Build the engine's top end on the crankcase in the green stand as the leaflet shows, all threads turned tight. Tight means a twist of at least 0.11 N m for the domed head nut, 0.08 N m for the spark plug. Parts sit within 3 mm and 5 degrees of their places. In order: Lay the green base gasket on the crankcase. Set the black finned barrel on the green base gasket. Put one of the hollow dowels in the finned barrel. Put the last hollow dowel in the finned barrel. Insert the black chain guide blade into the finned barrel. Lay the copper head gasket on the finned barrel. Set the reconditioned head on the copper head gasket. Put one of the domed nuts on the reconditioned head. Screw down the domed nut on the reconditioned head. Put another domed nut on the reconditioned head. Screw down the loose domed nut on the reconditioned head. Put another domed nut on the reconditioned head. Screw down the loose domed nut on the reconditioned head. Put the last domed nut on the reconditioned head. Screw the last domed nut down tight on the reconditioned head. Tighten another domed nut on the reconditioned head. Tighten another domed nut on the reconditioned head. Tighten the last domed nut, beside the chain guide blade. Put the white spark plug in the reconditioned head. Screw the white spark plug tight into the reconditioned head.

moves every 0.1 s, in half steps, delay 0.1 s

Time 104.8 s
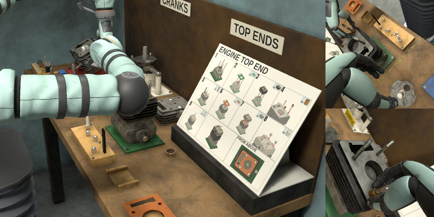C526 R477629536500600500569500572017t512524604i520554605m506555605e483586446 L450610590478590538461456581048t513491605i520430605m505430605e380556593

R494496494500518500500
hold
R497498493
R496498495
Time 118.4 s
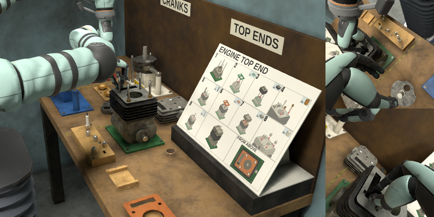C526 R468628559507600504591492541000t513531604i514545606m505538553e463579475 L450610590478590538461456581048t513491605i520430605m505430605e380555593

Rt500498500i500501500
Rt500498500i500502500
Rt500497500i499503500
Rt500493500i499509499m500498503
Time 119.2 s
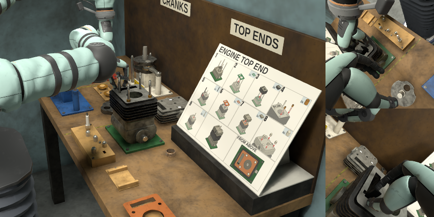C526 R468628559507600504591492541010t512523604i513555605m505537556e463579475 L450610590478590538461456581048t513491605i520430605m505430605e380555593

R499470497m500500502
R498450496m500500502
R498434496
R500436496m500500502
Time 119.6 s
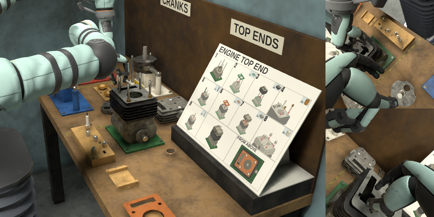C526 R468623559507600504591492541010t512523604i513555605m505536560e463576475 L450610590478590538461456581048t513491605i520430605m505430605e380555593

R499450497m500500502
R499470497
R499486497
hold
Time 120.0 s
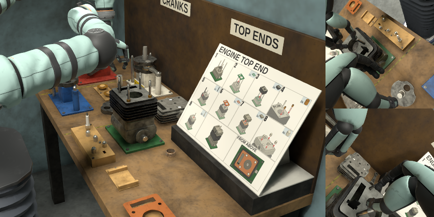C526 R468612559507600504591492541010t512523604i513555605m505536562e463570475 L450610590478590538461456581048t513491605i520430605m505430605e380555593

hold
Rt500499500i499502500
Rt500492502i499510502
R498496496t500480502i499522502
Rt500472500i500528499
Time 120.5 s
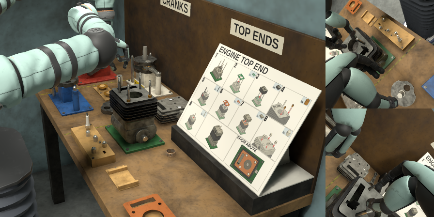C526 R468612559507600504591492541014t512521605i512559606m505536562e463570475 L450610590478590538461456581048t513491605i520430605m505430605e380555593

Rt501475497i501522496
hold
hold
Rt500497499
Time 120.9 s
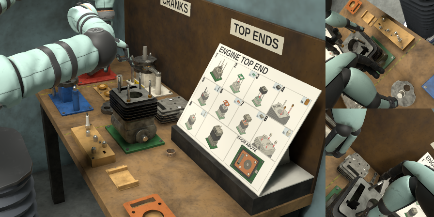C526 R468612559507600504591492541055t513492604i513585605m505536562e463570475 L450610590478590538461456581048t513491605i520430605m505430605e380555593

hold
R500494493500498500500t500502501i500502500
R500486488500496500500
R502486482500496500500t500506502i500498501
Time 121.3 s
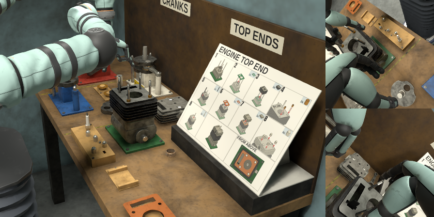C526 R468612559507600504591492541058t513490603i513585605m505536562e464570475 L450610590478590538461456581048t513491605i520430605m505430605e380555593

R503492481500494500500t500509502i500493502m500500499
R503496481500494500500t500504500i500494499m500500501
R503496481500494500500t500503499i500497499
R504496479500494500500t500501496i500499496
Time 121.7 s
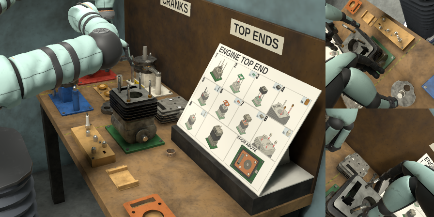C526 R469610555507600504589492546047t513498605i513579606m505536562e468570470 L450610590478590538461456581048t513491605i520430605m505430605e380555593

R503496481499492502500t500504494i500498494
R503496481499492502500t500504494i500496494
R504496479500494500500t500504494i500496494
R504496479500494500500t500505493i500496494
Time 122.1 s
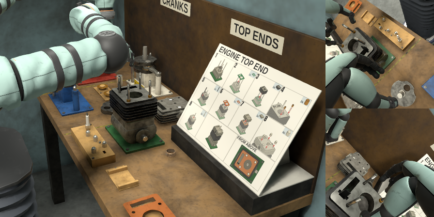C526 R470610552506600504586493550042t513502600i513576600m505536563e471570467 L450610590478590538461456581048t513491605i520430605m505430605e380555593

R502498478500492500500t500505493i500496494
R503498476500492500500t499505495i500496495
R504496474499492502500t499504497i500496497
R506496471499490502500t500505499i500496499
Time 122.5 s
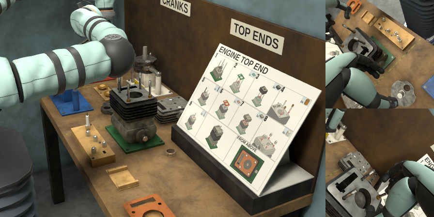C526 R471610548506600504583492555033t513508592i513570593m505536563e475571462 L450610590478590538461456581048t513491605i520430605m505430605e380555593

R507496467500488500500i500496500
R509498451500482500500t501505500i501495500
R515498431499474502500t501505500i501495500
R519504417499468502500i501496500
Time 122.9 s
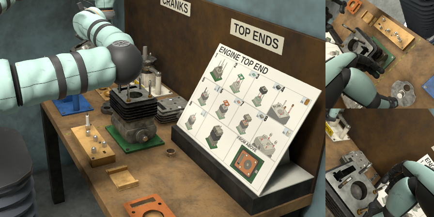C526 R472610540505600505577493563025t513513591i513565592m505536563e480572453 L450610590479590538461456581048t513491605i520430605m505430605e380555593

R522516412499464502500i500497500
R521530414496464502500
R520540416496464502500t500501500
R519546417497462501500t499499499i500498499m500500499
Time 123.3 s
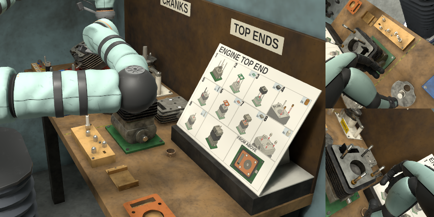C526 R477614522503600505558494581019t514517591i514561592m505536563e488579431 L450610590478590538461456581048t513491605i520430605m505430605e380555593

R518548419497462501500t500501500i500501500
R518548419498464503500t500501500i500501500
R518548419499464502500
R518548419497462501500
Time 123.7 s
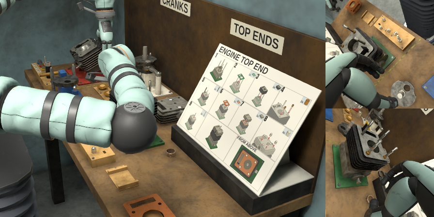C526 R481625504501600504533496594018t514518591i514561591m505536562e487587407 L450610590478590538461456581048t513491605i520430605m505430605e380555593

R520548420497462501500
R520548420497462501500
R520548420496462500500
R519548422497462498500
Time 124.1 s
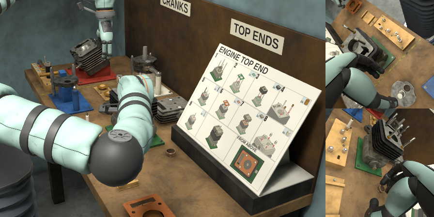C526 R486637486500600503505497600018t514518591i514561591m505536562e481590389 L450610589478590538461456581048t513491605i520430605m505430605e380555593

R517548421498462499500
R518548419498462499500
R519546422498462499500
R516542430498466499500
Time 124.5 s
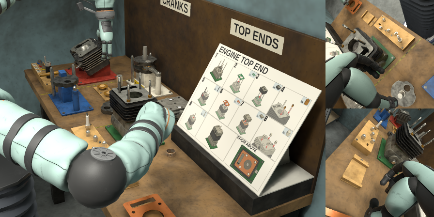C526 R490648469500600502476498597018t514518591i514561591m505536562e475592378 L450610589478590538461456581048t513491605i520430605m505430605e380555593

R513534442497472498500
R508524458497480498500
R504514474498488499500
R500506488500494500500
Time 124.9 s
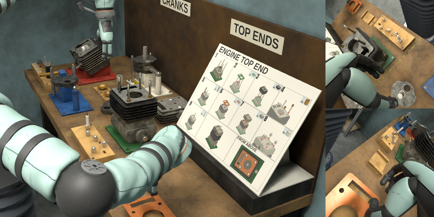C526 R494656456500600500456500590018t514518591i514561591m505536562e472594374 L450610589478590538461456581048t513491605i520430605m505430605e380555593

R498500496
hold
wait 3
R499496502
hold
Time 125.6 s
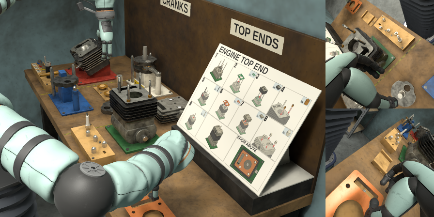C526 R494657454500600500454500589018t514518591i514561591m505536562e472595374 L450610589478590538461456581048t513491605i520430605m505430605e380555593

R497498501
hold
hold
R497512501
R497530501498500499500
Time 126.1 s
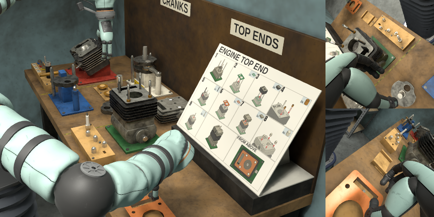C526 R494657454500600500454500589018t514518591i514561591m505536562e472595374 L450610589478590538461456581048t513491605i520430605m505430605e380555593

R498538499
R498540499
R497534501
R497526501
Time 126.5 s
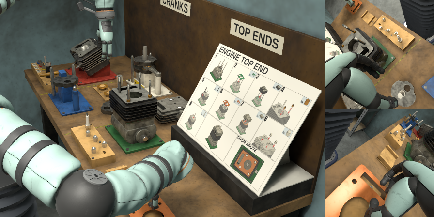C526 R494666454500600500454500589018t514518591i514561591m505536562e471600376 L450610589478590538461456581048t513491605i520430605m505430605e380555593

R498514499500500500500
hold
hold
Rt500502500i500497500
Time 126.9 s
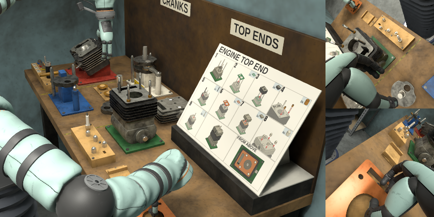C526 R494670455500600500454500589018t514518591i514561591m505536562e471602377 L450610589478590538461456581048t513491605i520430605m505430605e380555593

Rt501508499i501492500
Rt500505500i500497500
Rt500503499i500498499
Rt500496500i500499500
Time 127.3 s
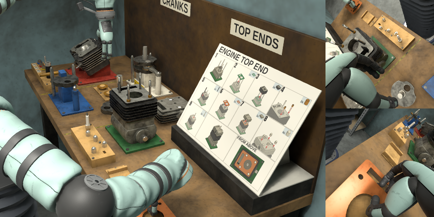C526 R494670455500600500454500589010t514523591i514556591m505536562e471602377 L450610589478590538461456581048t513491605i520430605m505430605e380555593

Rt500499499i501496499
Rt500500499m500500498
Rt501503499i501495499m500500497
Rt501505499i501495499
Ri501494498m500500497
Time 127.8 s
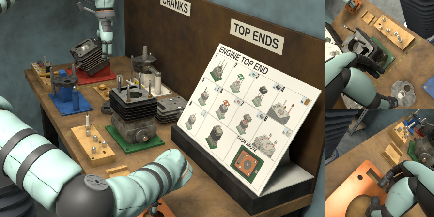C526 R494670455500600500454500589011t514522590i515554591m505536560e471602377 L450610589478590538461456581048t513491605i520430605m505430605e380555593

Rt500506497i501493497
R498494499t500507497i501492497m500500497
R497474501t500508497i501491496
R497452505
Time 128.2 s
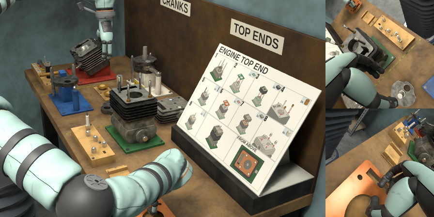C526 R494669455500600500454500589011t515522591i515554592m505536557e471602376 L450610589478590538461456581048t513491605i520430605m505430605e380555593

R493438522m500500498
R490432541
R490432553
R488434556m500501498
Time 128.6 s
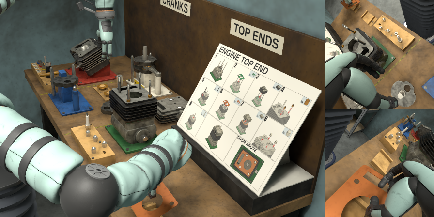C526 R493657459500600500454500589011t514522591i515554592m505536555e474597377 L450610589478590539461456581048t513491605i520430605m505430605e380555593

R487436558
R490436557
R490436557
R487436558
